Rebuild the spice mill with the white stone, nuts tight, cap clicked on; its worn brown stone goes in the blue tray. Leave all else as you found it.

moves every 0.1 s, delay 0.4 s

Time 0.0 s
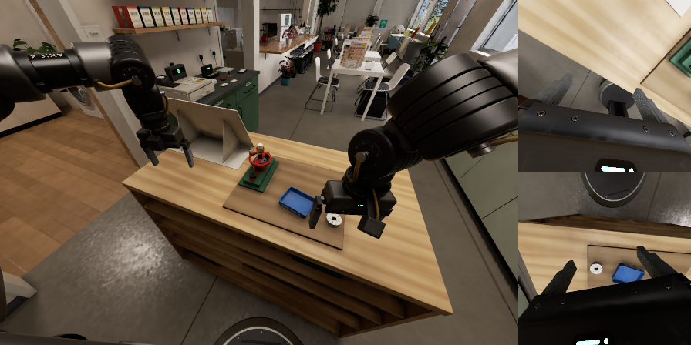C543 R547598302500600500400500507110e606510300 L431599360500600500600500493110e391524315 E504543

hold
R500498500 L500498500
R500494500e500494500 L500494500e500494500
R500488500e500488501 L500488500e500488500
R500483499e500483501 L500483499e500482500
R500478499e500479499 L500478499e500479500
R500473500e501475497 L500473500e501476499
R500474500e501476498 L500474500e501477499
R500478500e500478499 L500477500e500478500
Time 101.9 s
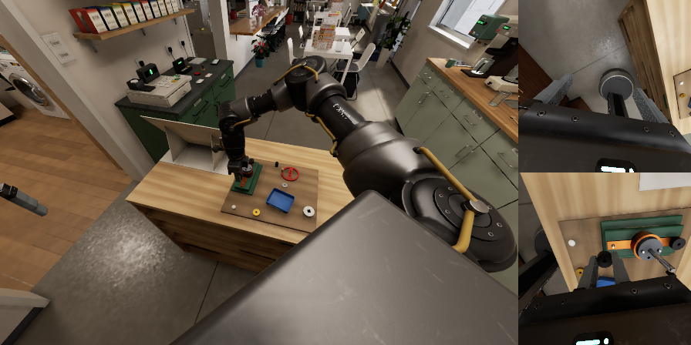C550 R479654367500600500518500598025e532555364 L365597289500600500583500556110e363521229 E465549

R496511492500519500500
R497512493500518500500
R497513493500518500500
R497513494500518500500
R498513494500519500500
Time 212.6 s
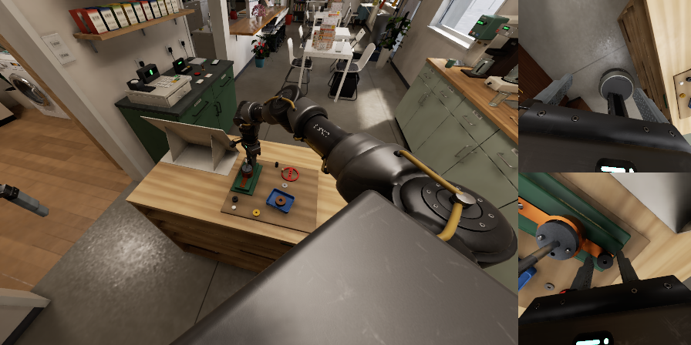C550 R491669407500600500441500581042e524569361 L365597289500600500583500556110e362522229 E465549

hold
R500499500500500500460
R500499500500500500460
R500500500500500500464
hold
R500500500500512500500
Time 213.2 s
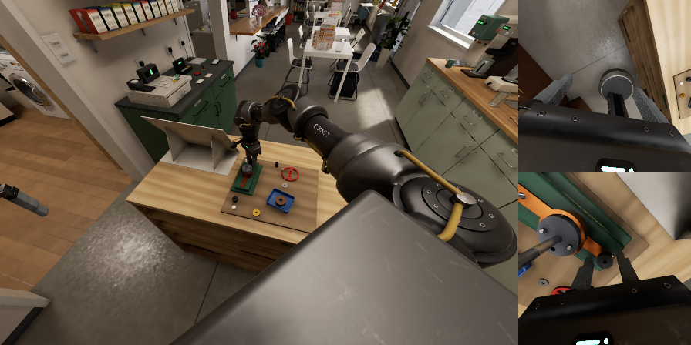C550 R492669407500600500440500580036e524569361 L365597289500600500583500556110e362522229 E465549

R500500500500533500500
R500500500500549500500
R500500500500553500500
R500500500500554500500
R500500500500555500500
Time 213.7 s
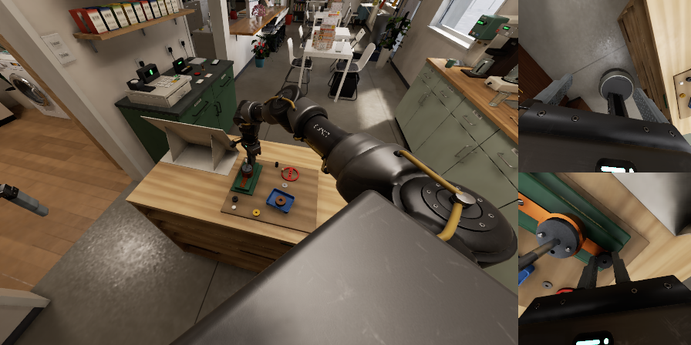C550 R492669407500600500459500591026e524571361 L365597289500600500583500556110e362522229 E465549

R500500499500555500500
R500500499500553500500
R500500499500554500500
R500500499500554500500
R500500499500555500500
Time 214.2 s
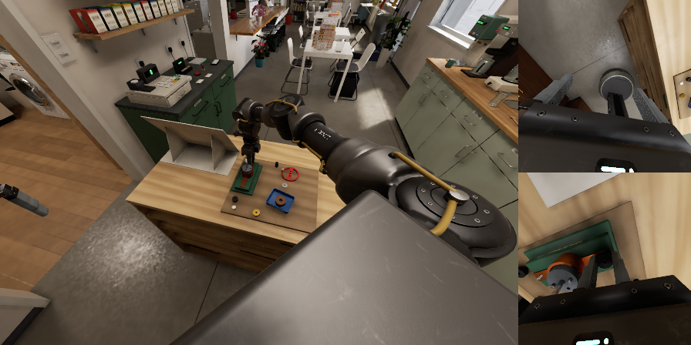C550 R492669407500600500555500584026e524576360 L365597289500600500583500556110e362522229 E465549

R500500499500554500500e499502499
R500500499500554500500e500499501
R500500499500554500500
R500500499500554500500e500500500
R500500499500554500500
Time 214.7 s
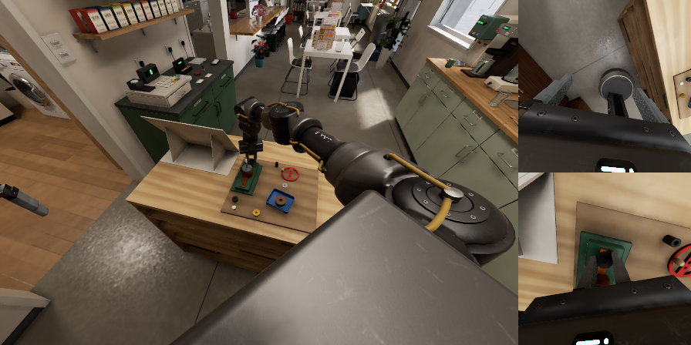C550 R492669407500600500599500488026e522579359 L365597289500600500583500556110e362522229 E465549

R500500499500554500500e500500500
R500500499500555500500e501499501
R500500499500555500500
R500500499500554500500e500501500
R499500499500554500500e501499501
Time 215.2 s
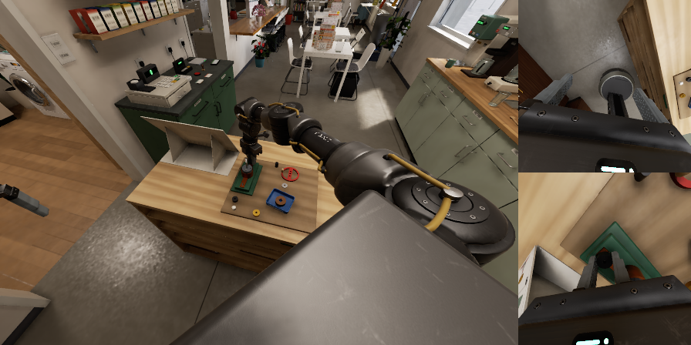C550 R492669407500600500543500410026e522579359 L365597289500600500583500556110e362522229 E465549

R499500499500555500500
R500500500500554500500e499501499
R500500500500554500500
R500500500500554500500e500500499
R500500500500555500500
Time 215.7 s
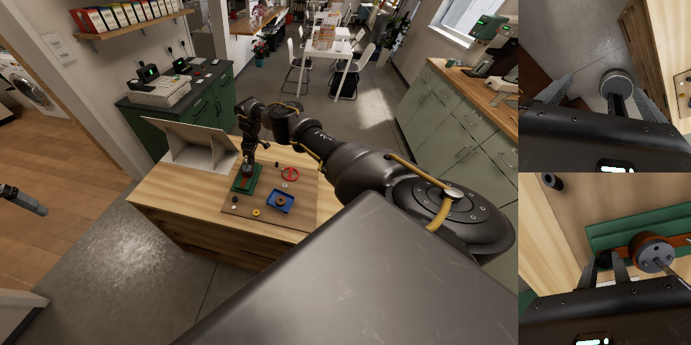C550 R492668407500600500446500416026e522579359 L365597289500600500583500556110e362522229 E465549

R500500500500554500500e501500500
R500500500500555500500
R500500500500542500500
R500500500500521500500
hold
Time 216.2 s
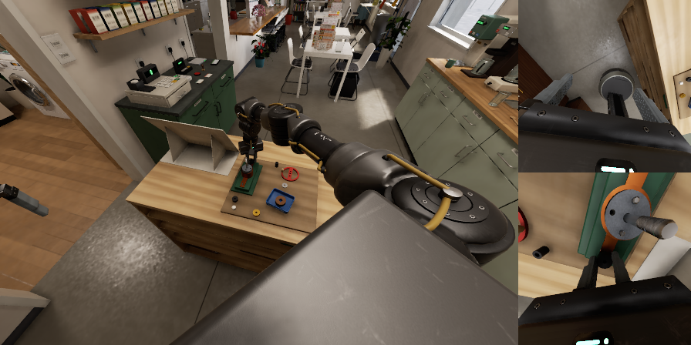C550 R492669407500600500400500500026e521579359 L365597289500600500583500556110e362522229 E465549

hold
R500500500500500500516
hold
hold
hold
R500500500500496500500
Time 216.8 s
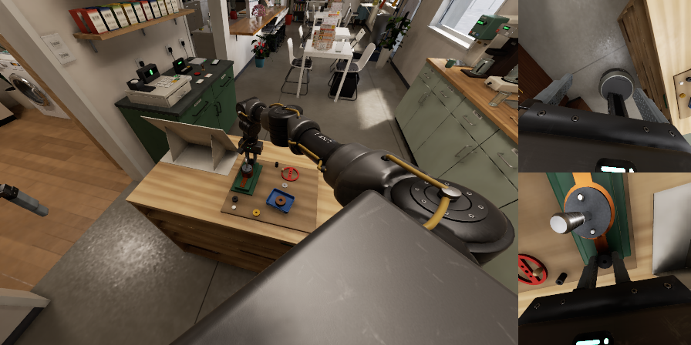C550 R492669407500600500404500528026e521580358 L365597289500600500583500556110e362522229 E465549

R500500500500477500500
R500500500500456500500
R500499500500447500500
R501499500500445500500
R500500500500444500500e508489504
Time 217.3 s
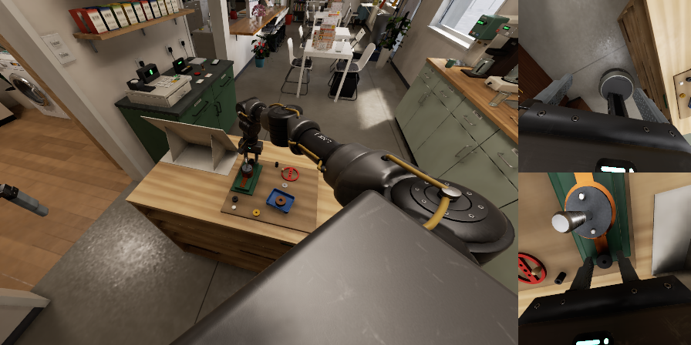C550 R492669407500600500401500515042e521580358 L365597289500600500583500556110e362522229 E465549

R500500499500444500500
R501500499500445500500
R500500500500445500500
R500500500500445500500
R500499500500446500500
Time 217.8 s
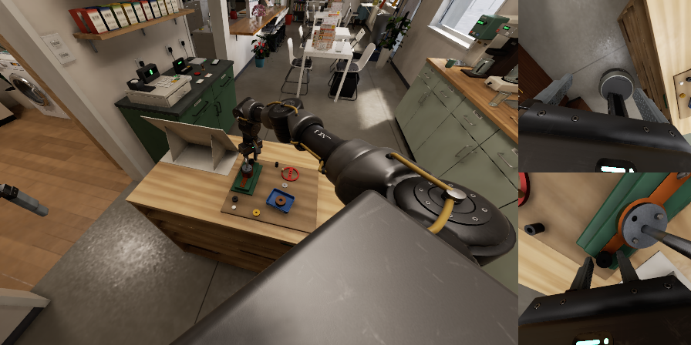C550 R491669407500600500435500424042e523576360 L365597289500600500583500556110e362522229 E465549

R501499500500445500500
R500500500500444500500e500495500
R500500500500445500500e500500499
R500500500500445501500e501502501
R500500500500445501500e502500501
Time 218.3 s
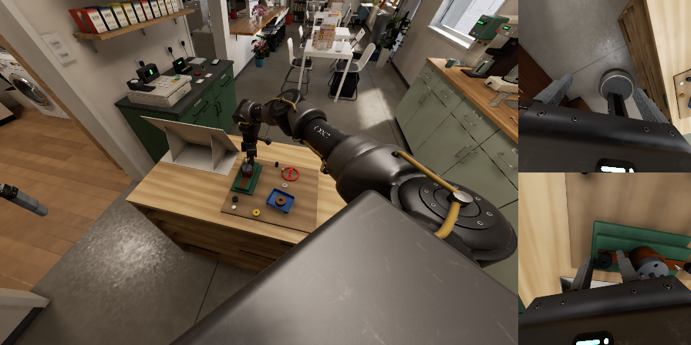C550 R492669407500600500541500409042e524571361 L365597289500600500583500556110e362522229 E465549

R500500500500445500500e500500499
R500500500501445500500e501501501
R500500500500445500500
R501500500500445500500e500498500
R499499500500444500500e499500499
